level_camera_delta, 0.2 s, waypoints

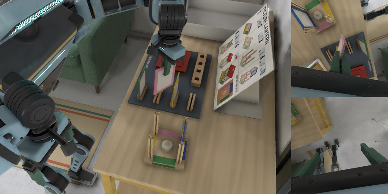R -215 613 340, 0 100 0, -39 0 -92, 110. L 68 661 703, -3 100 -2, -62 0 78, 3. Base. Camera 904, 0 75 66, 100 0 0

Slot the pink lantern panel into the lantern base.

R500500500 L503495477499518500497 B500500500
